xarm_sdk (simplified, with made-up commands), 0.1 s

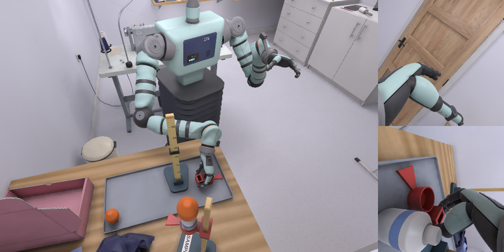R 533 -288 37, -11 -52 -85, 98 -20 0, 31, tips 13 17 104, 18 60 105, 4 60 105. L 497 85 396, 61 -79 -4, -80 -61 -1, 81, tips 13 10 103, 18 -89 104, 3 -89 105. Base. Camera 870 -519 760, -61 35 -71, 51 86 -3
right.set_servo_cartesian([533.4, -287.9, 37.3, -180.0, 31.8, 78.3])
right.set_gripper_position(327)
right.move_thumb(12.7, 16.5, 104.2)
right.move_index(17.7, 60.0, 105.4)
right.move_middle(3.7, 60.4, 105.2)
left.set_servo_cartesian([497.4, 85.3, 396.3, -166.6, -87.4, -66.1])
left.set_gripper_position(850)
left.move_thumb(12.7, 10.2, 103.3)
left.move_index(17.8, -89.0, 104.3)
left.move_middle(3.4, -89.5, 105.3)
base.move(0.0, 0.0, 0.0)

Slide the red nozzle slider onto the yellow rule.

right.set_servo_cartesian([533.4, -288.1, 41.6, -180.0, 31.8, 78.3])
right.set_gripper_position(169)
right.move_thumb(14.6, 37.1, 99.3)
right.move_index(17.5, 46.8, 102.4)
right.move_middle(3.7, 52.3, 103.3)
left.set_servo_cartesian([497.3, 85.3, 396.3, -166.5, -87.4, -66.2])
base.move(0.0, -0.1, 0.0)
